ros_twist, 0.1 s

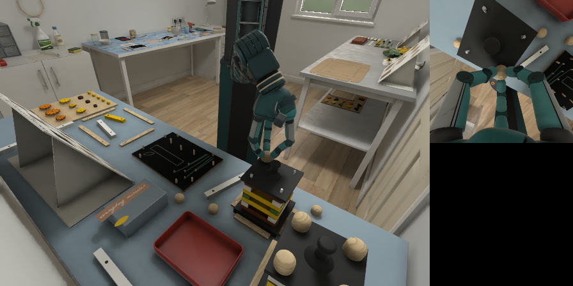R 433 115 162, 12 4 -99, -39 -92 -9, 18, tips 0 -17 153, 15 8 153, -15 9 153. Base. Camera 899 75 501, -80 -17 -58, -23 97 3

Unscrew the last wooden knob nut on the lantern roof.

twist: {linear: {x: 0.000, y: 0.000, z: 0.010}, angular: {x: -0.14, y: -0.02, z: 1.64}}
gripper: {position: 0.003}
thumb: {thumb_x: 0.000, thumb_y: 0.000, thumb_z: 0.000}
index: {index_x: 0.000, index_y: 0.000, index_z: 0.000}
middle: {middle_x: 0.015, middle_y: -0.007, middle_z: -0.010}
cmd_vel: {linear: {x: 0.000, y: 0.000}, angular: {z: 0.00}}
